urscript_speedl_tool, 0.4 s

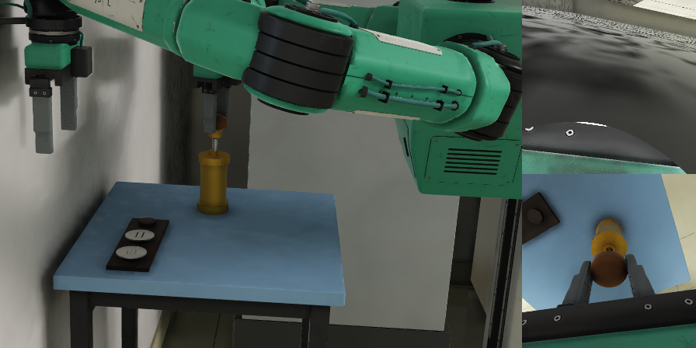R -66 387 1557, 0 100 0, 34 0 94, 42. L -255 297 1110, 0 100 0, 4 0 100, 110. Camera 557, 1 30 96, 100 -4 0

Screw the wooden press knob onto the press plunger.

speedl(in_tool([0.000, 0.000, 0.000, 0.01, 0.00, 1.76]), a=5) # right
rq_move(181) # right
speedl(in_tool([0.000, 0.000, 0.000, 0.00, 0.00, 0.00]), a=5) # left
rq_move(0) # left
